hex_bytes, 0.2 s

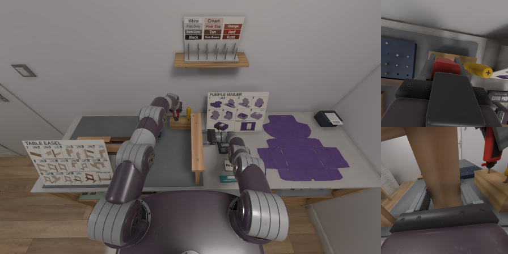R 39 797 513, -100 1 -1, -1 0 100, 70. L -100 741 699, 0 88 48, 100 1 -1, 46. Base. Head -1 53. Camera 919, 0 80 60, 100 0 0

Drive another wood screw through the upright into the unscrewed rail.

7FD8048008008008005E284980277B8008008009E0800800800800800
